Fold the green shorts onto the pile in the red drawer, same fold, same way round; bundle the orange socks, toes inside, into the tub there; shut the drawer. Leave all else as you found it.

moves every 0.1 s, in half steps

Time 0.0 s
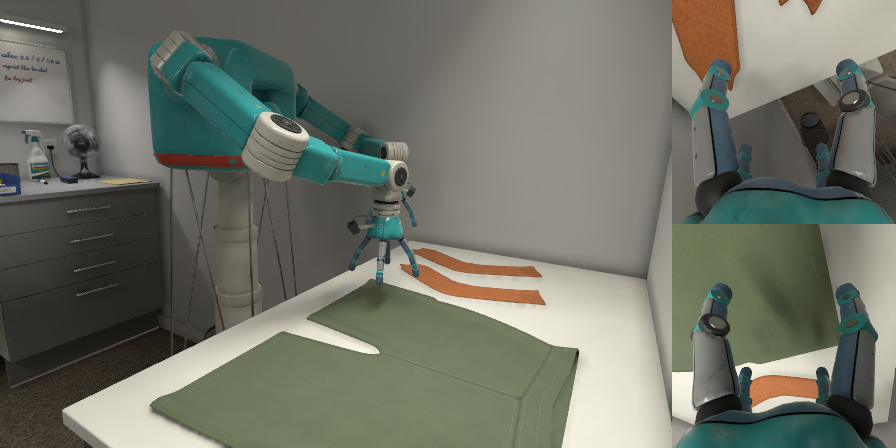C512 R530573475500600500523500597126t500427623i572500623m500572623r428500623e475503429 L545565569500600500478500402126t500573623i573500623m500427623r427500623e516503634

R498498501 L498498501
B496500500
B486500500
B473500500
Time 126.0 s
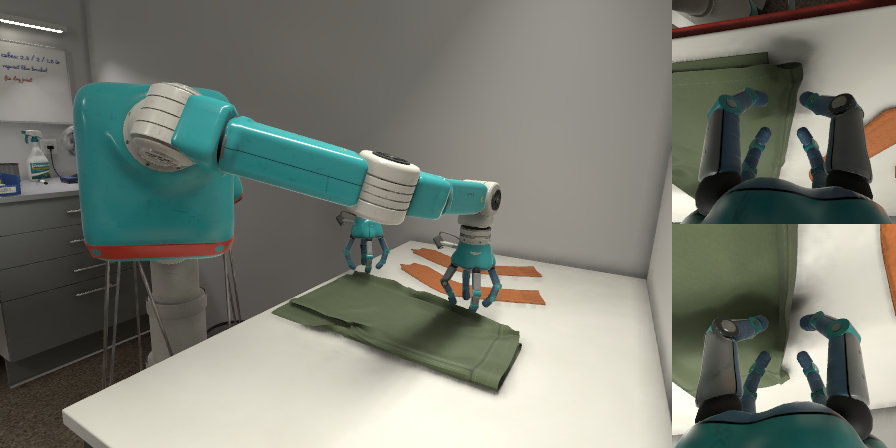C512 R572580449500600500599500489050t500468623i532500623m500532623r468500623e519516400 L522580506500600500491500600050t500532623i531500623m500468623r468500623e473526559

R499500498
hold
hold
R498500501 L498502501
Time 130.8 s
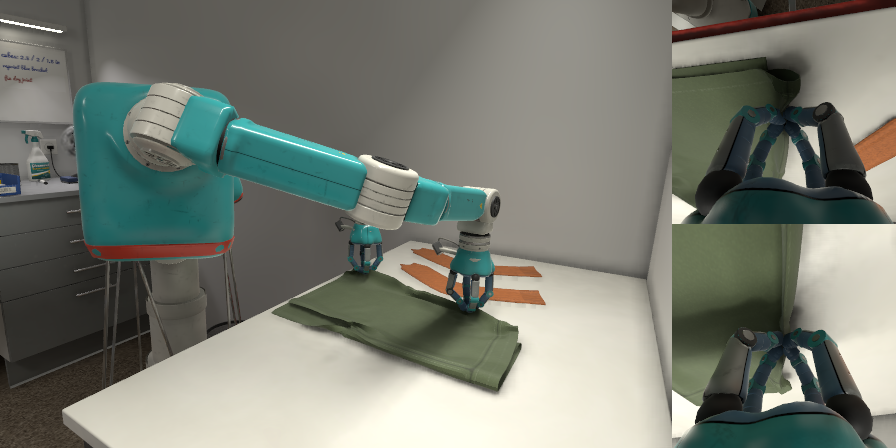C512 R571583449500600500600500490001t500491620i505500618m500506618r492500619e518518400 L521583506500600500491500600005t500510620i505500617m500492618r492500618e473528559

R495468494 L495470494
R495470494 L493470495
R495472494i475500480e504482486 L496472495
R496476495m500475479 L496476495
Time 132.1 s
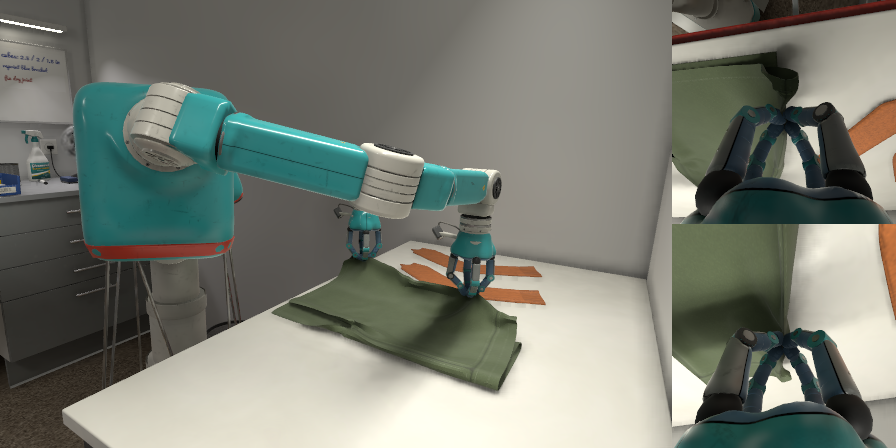C512 R570574447500600500600500490001t500491620i505500618m500506618r492500619e519513395 L520575504500600500492500600005t500510620i505500617m500492618r492500618e474524560

R496488498 L497486497
R497484497 L495478497497500503500
R496478495497500500500 L493470495495500504500
R492470494 L493460492492500507500
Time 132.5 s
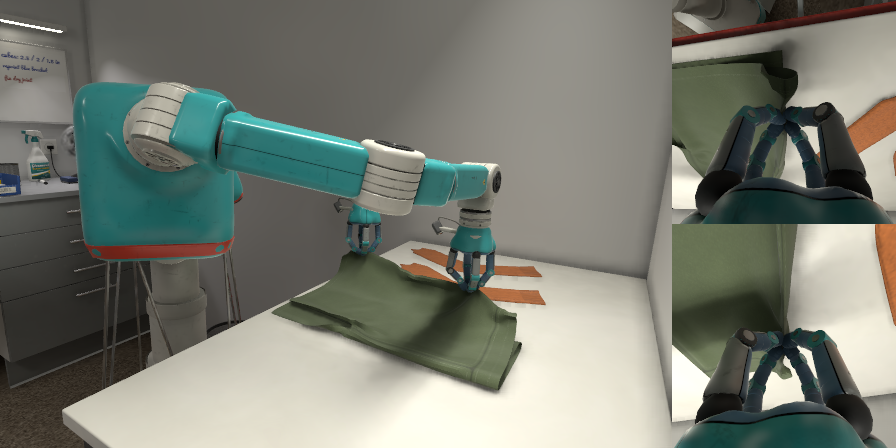C512 R570571446500600499600500490001t500491620i505500618m500506618r492500619e519512394 L519570503497600497491503600005t500510620i505500617m500492618r492500618e474523560

R491466492497500500500 L491454489491500508500r525500480
R488462486496500501500 L487448485491500508500
R487458485496500501500 L484444482489500509500
R486458483494502500500 L483442480491500511500
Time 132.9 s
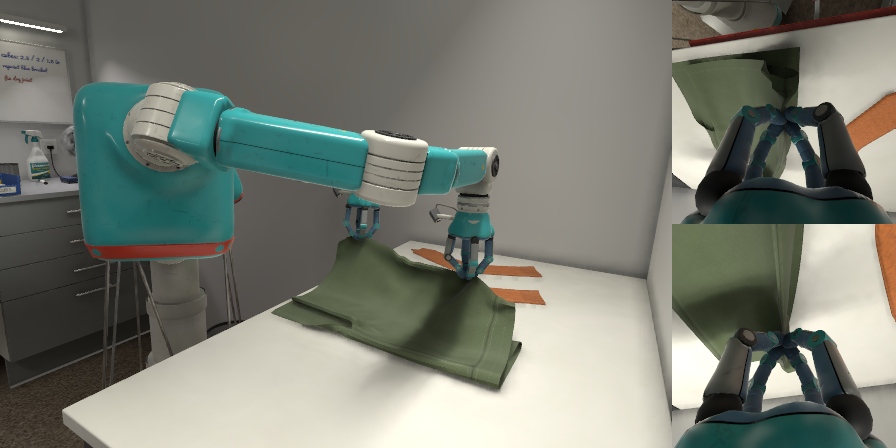C512 R567563444499600496600500490001t500491620i505500618m500506618r492500619e520508391 L516559500490599489491510599005t500510620i505500617m500492618r492500618e476520560

R486458480 L483444477488500510500e511468498
R485460479497500500500 L482446473488500510500e511458504
R483460477496500501500 L482448473489500509500
R482460476496500501500 L480448470491498511500
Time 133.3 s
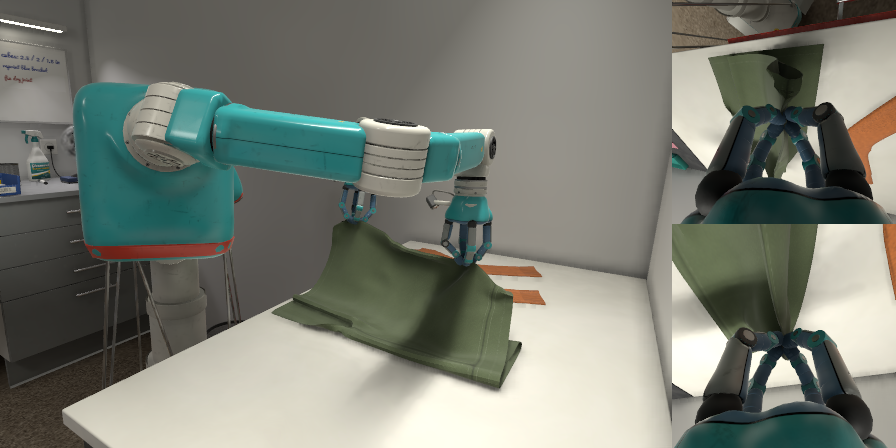C512 R564555439499600493599500490001t500491620i505500618m500506618r492500619e519504386 L513548494483597481490517598005t500510620i505500617m500492618r492500619e478513559

R482458473494500500500 L477448467489500512500e508478491
R478458469494500500500 L473450462488500510500e511468491
R477458467496500501500 L472450458488500510500e510474487
R474460464496500501500 L471452457488500510500
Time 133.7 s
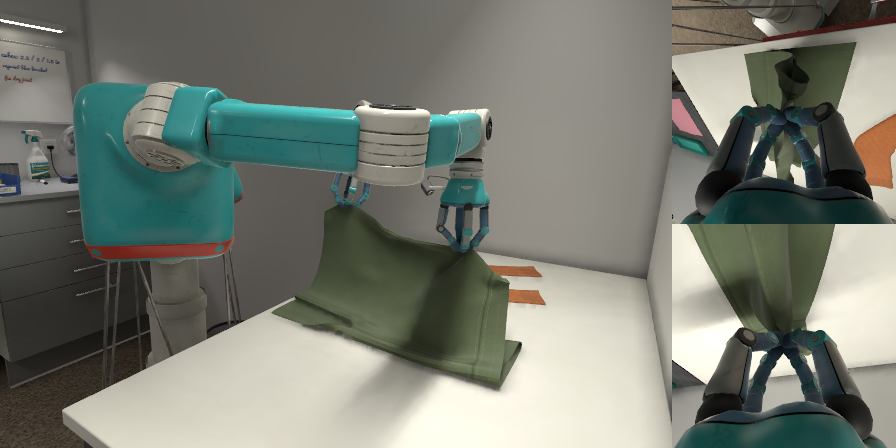C512 R560546432499599489599500490001t500491620i505500618m500506618r492500619e518500379 L507537485475593473488524596005t500510620i505500617m500492618r492500619e480507557

R475464461496500501500 L468456454489500509500
R473470460496500501500e486480459 L467462452489500509500
R473474460496500501500e486470462 L467468449488500510500
R472478458496500501500e483464459 L466474448488500510500
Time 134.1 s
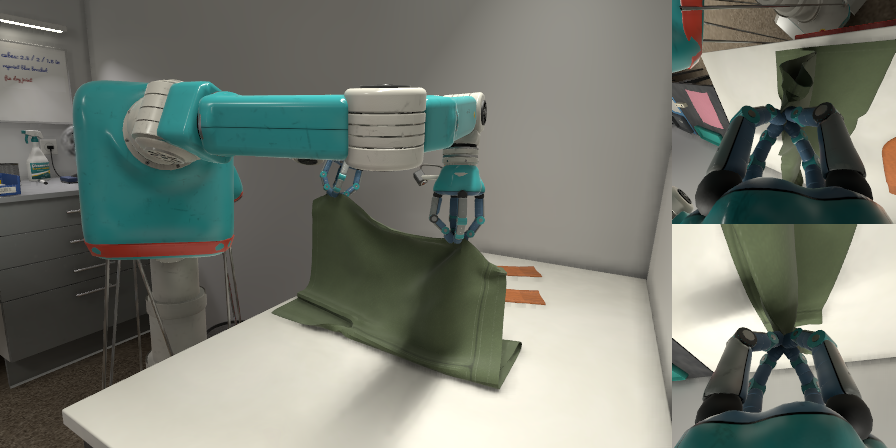C512 R554540423499599486600500490002t500491620i506500618m500506618r492500619e515495371 L500530474469588466486531594005t500510620i505500617m500492618r492500619e481506552

R471482457494500500500 L464478446488500510500i477500482
R469484455 L463482445488500510500
R469482455496500501500 L463480442488500510500
R467486452496500501500 L461484442488500510500
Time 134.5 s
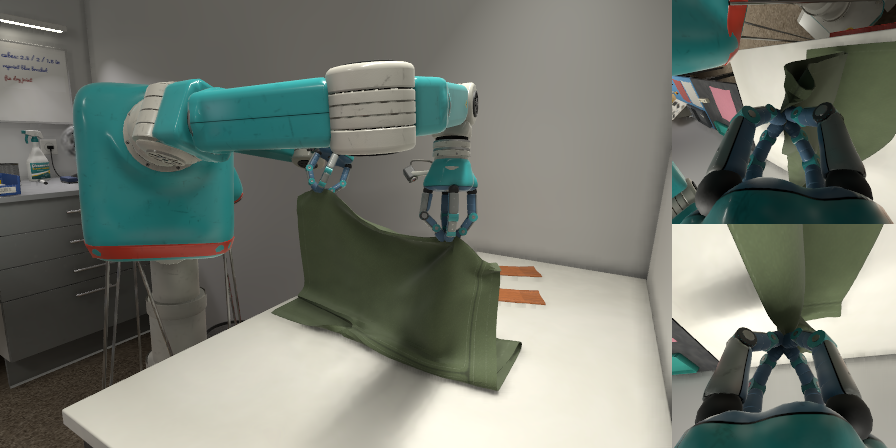C512 R548538413499599483600499490002t500491620i506500618m500506618r492500619e511491362 L492526462462582458483538591005t500510620i505500617m500492618r492500619e482509545

R467488452496500501500 L461486442488500510500
R468490454496500501500 L462490443489500509500
R472492458496500501500 L466492448491500508500
R477494464497500500500 L471494457492500507500
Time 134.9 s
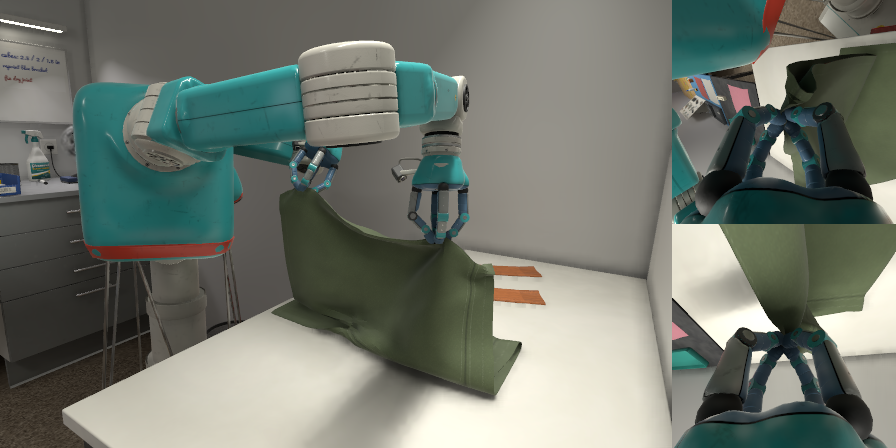C512 R542536404499598480600499490002t500491620i506500618m500506618r492500619e505488353 L484525450456577453480543588005t500510620i505500617m500492618r492500619e482511538

R482496473497500500500 L477496467494500505500
R486496480 L483498477495500504500
R490496488 L489498484497500503500
hold
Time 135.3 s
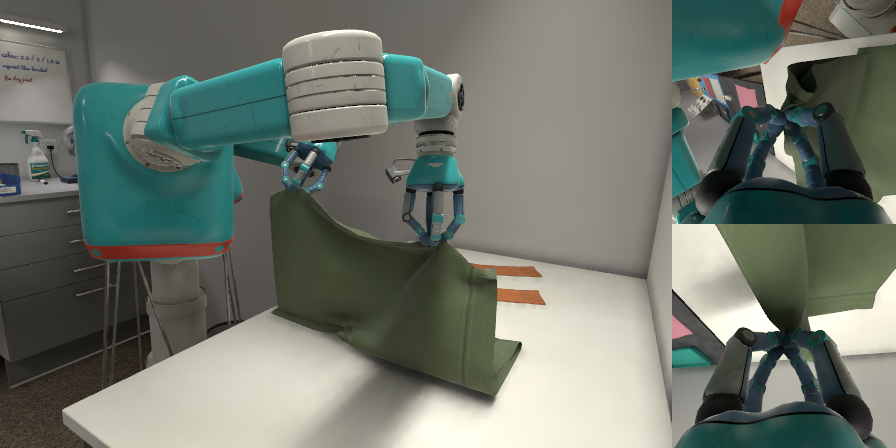C512 R539536400499598480600499490002t500491620i506500618m500506619r492500619e501487349 L481525445454574451479545587005t500510620i505500617m500492618r492500619e482513534

Lr526500479
R499498498
hold
L497496500
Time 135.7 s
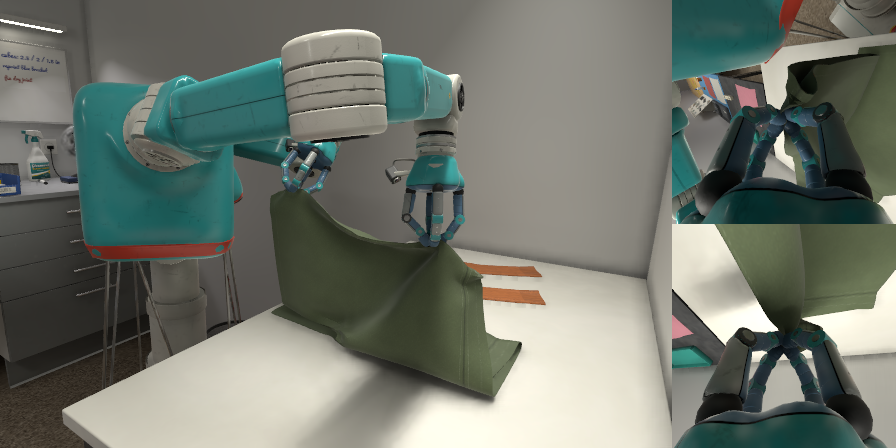C512 R539536400499598480600499490002t500491620i506500618m500506619r492500619e501487349 L481525445454574450479545587005t500510620i505500617m500492618r492500619e482513534

hold
hold
hold
hold
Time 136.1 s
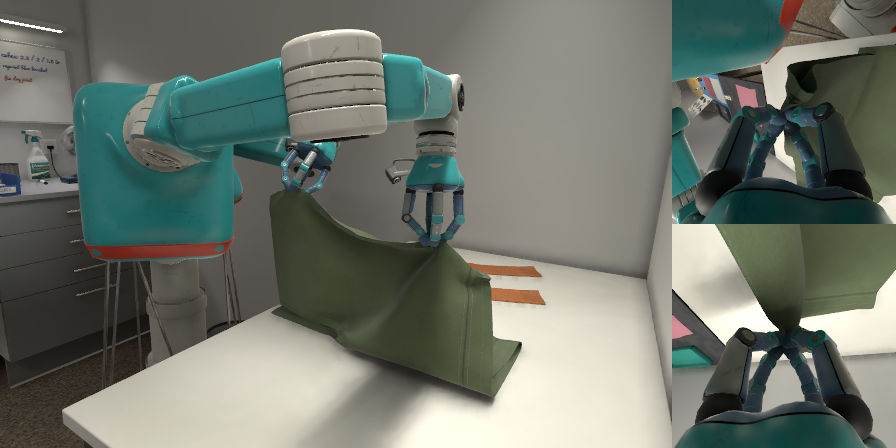C512 R539536400499598480600499490002t500491620i506500618m500506619r492500619e501487349 L481524445455574450479545587005t500510620i505500617m500492618r492500619e482513534

hold
hold
hold
hold
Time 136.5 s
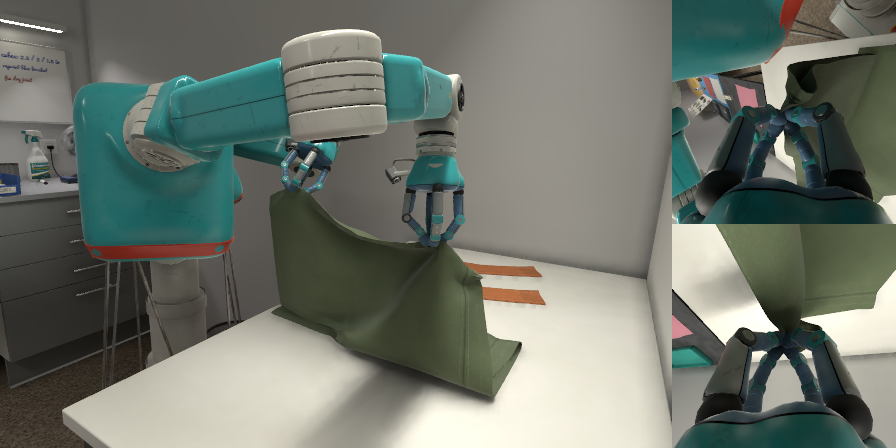C512 R539536400499598480600499490002t500491620i506500618m500506619r492500619e501487349 L481524445455574450479545587005t500510620i505500617m500492618r492500619e482513534

hold
hold
hold
hold
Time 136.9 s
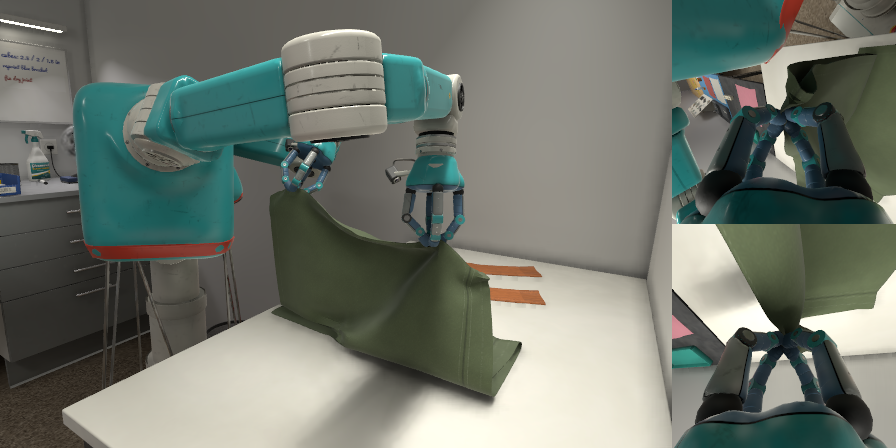C512 R539536400499598480600499490002t500491620i506500618m500506619r492500619e501487349 L481524445455574450479545587005t500510620i505500617m500492618r492500619e482513534

hold
hold
hold
hold
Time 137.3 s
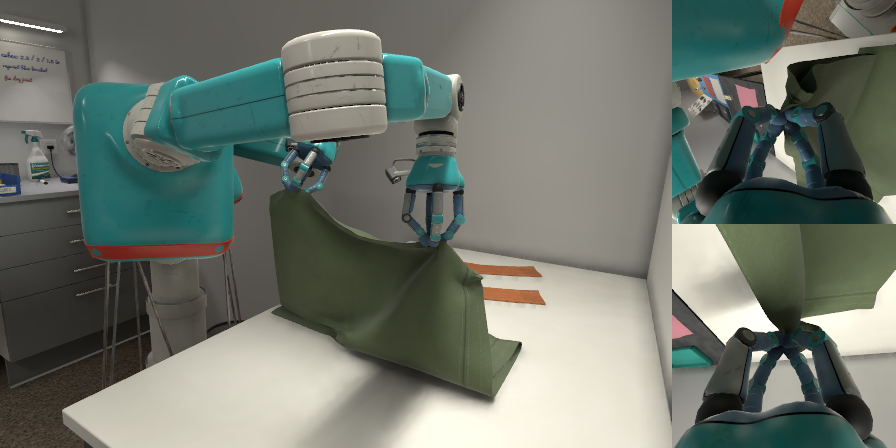C512 R539536400499598480600499490002t500491620i506500618m500506619r492500619e501487349 L481524445455574450479545587005t500510620i505500617m500492618r492500619e482513534

hold
hold
hold
hold
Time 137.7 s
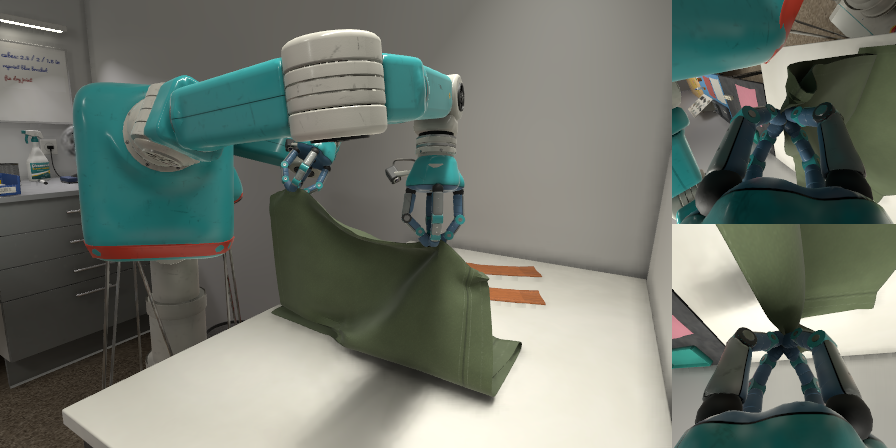C512 R539536400499598480600499490002t500491620i506500618m500506619r492500619e501487349 L481524445455574450479545587005t500510620i505500617m500492618r492500619e482513534

hold
hold
hold
hold
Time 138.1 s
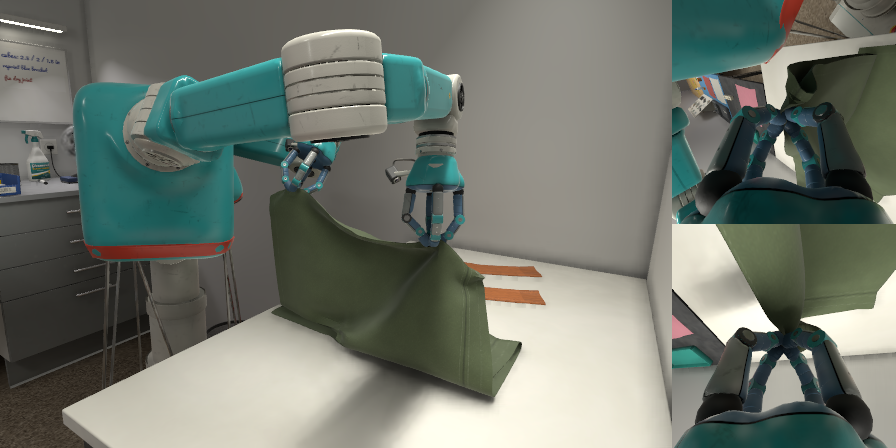C512 R539536400499598480600499490002t500491620i506500618m500506619r492500619e501487349 L481524445455574450479545587005t500510620i505500617m500492618r492500619e482513534

hold
R497496500 L496494498
R496496498 L495492497498500501500
R493496495 L492486494497500503500
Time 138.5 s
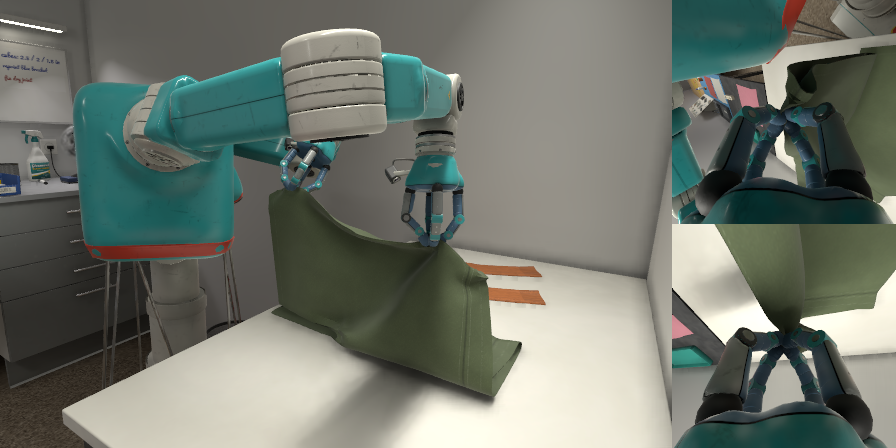C512 R539536400499598480600499490002t500491620i506500618m500506619r492500619e501487349 L481524445454573450479546586005t500510620i505500617m500492618r492500619e482513534

R492496494 L489484493495500504500
R493498492 L488484492495500504500
R492498494 L488488489495500504500
R492496494 L487494488495500504500
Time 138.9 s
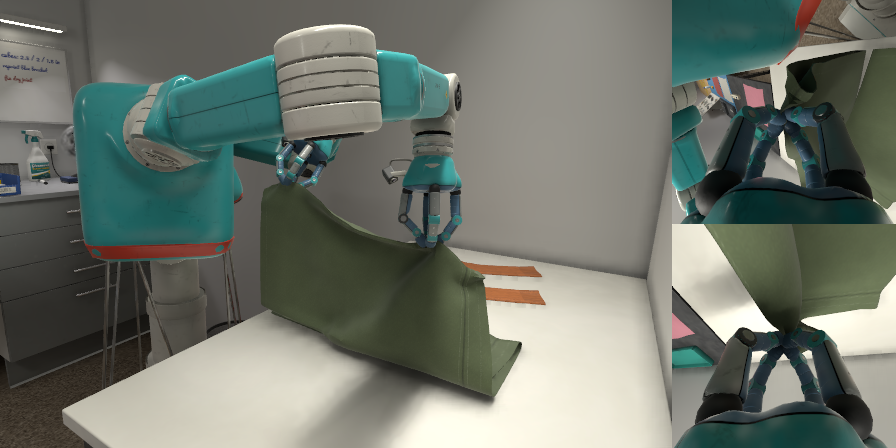C512 R537536398499598480600499490002t500491620i506500618m500506619r492500619e500487347 L479521443452570448477548585005t500510620i505500617m500492618r492500619e482513533

R492496494 L487496488495500504500
R493496492 L488498486495500504500
R493496492 L488498486494500505500
R492498494 L487498485495500507500
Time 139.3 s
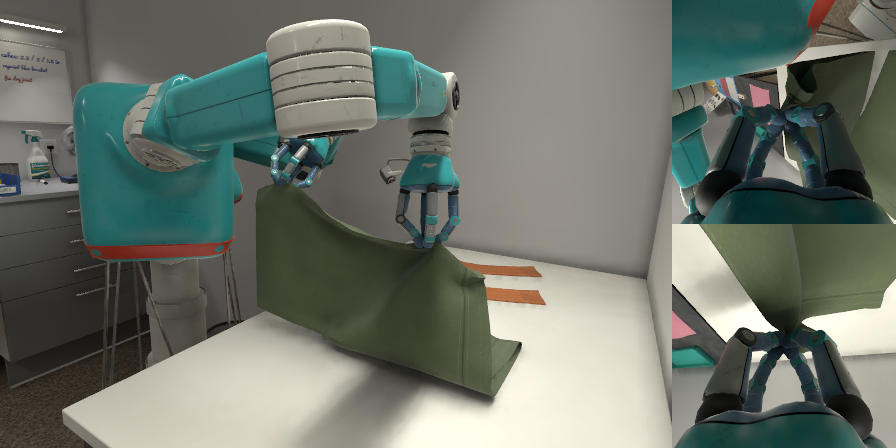C512 R536536397499598480600499490002t500491620i506500618m500506619r492500619e498486346 L476521440449566445476550583005t500510620i505500617m500492618r492500619e481516531

R493498495 L487498485495500504500
R493496495 L491500487497500503500
L493498492
L496498495498500501500
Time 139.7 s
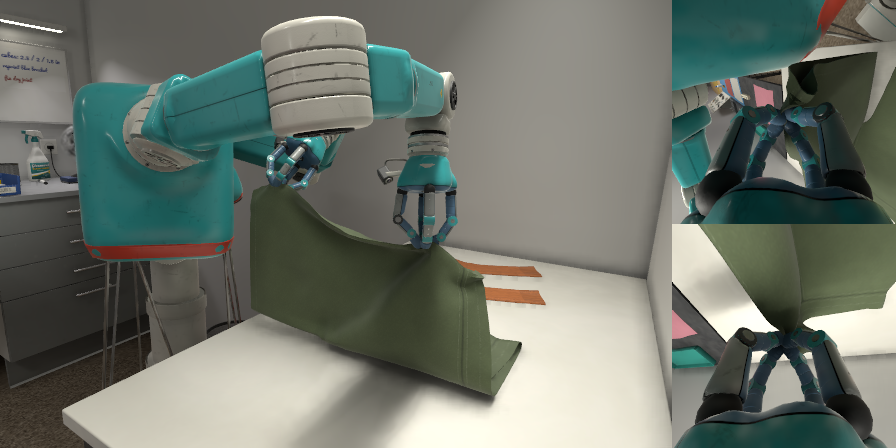C512 R535536396499598480600499490002t500491620i506500618m500506619r492500619e497486345 L475521438448565444475551582005t500510620i505500617m500492618r492500619e481517529

hold
hold
hold
hold
